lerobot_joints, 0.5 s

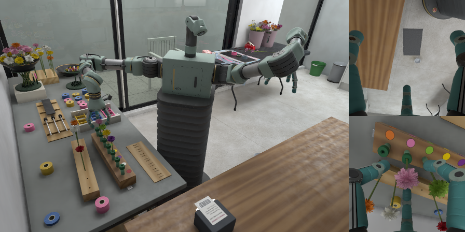R joints 85 89 -86 128 124 -108 38, 317 -430 177, 0 0 -100, 82 58 0, 63, tips 0 -40 147, 34 20 147, -35 20 147. L joints 119 28 46 124 11 120 64, 47 502 406, 0 0 -100, 0 -100 0, 142, tips 0 82 147, 71 -41 147, -71 -41 147. Torso joints 394. Base. Camera 1271 154 858, -85 -15 -51, -20 98 4
{"right_j1.pos": 85.2, "right_j2.pos": 88.7, "right_j3.pos": -85.8, "right_j4.pos": 127.8, "right_j5.pos": 124.1, "right_j6.pos": -108.4, "right_j7.pos": 38.5, "right_grip.pos": 45, "right_thumb_x.pos": 0.0, "right_thumb_y.pos": -39.7, "right_thumb_z.pos": 146.7, "right_index_x.pos": 34.2, "right_index_y.pos": 19.8, "right_index_z.pos": 146.7, "right_middle_x.pos": -34.5, "right_middle_y.pos": 20.0, "right_middle_z.pos": 146.5, "left_j1.pos": 119.2, "left_j2.pos": 28.3, "left_j3.pos": 45.7, "left_j4.pos": 123.9, "left_j5.pos": 11.3, "left_j6.pos": 120.4, "left_j7.pos": 64.0, "left_grip.pos": 100, "left_thumb_x.pos": 0.0, "left_thumb_y.pos": 82.0, "left_thumb_z.pos": 146.6, "left_index_x.pos": 71.1, "left_index_y.pos": -41.0, "left_index_z.pos": 146.5, "left_middle_x.pos": -71.1, "left_middle_y.pos": -41.0, "left_middle_z.pos": 146.5, "t1.pos": 393.9, "forward.pos": 0.0, "left.pos": 0.0, "turn_left.pos": 0.0}

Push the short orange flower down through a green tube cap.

{"right_j1.pos": 88.6, "right_j2.pos": 89.6, "right_j3.pos": -79.8, "right_j4.pos": 112.5, "right_j5.pos": 134.9, "right_j6.pos": -121.2, "right_j7.pos": 29.4, "right_grip.pos": 45, "right_thumb_x.pos": 0.0, "right_thumb_y.pos": -39.8, "right_thumb_z.pos": 146.7, "right_index_x.pos": 34.2, "right_index_y.pos": 19.6, "right_index_z.pos": 146.7, "right_middle_x.pos": -34.5, "right_middle_y.pos": 19.7, "right_middle_z.pos": 146.9, "left_j1.pos": 119.2, "left_j2.pos": 28.3, "left_j3.pos": 45.7, "left_j4.pos": 124.0, "left_j5.pos": 11.2, "left_j6.pos": 120.4, "left_j7.pos": 64.0, "left_grip.pos": 100, "left_thumb_x.pos": 0.0, "left_thumb_y.pos": 82.0, "left_thumb_z.pos": 146.6, "left_index_x.pos": 71.1, "left_index_y.pos": -41.1, "left_index_z.pos": 146.5, "left_middle_x.pos": -71.1, "left_middle_y.pos": -41.0, "left_middle_z.pos": 146.5, "t1.pos": 393.9, "forward.pos": -0.1, "left.pos": 0.1, "turn_left.pos": 0.0}
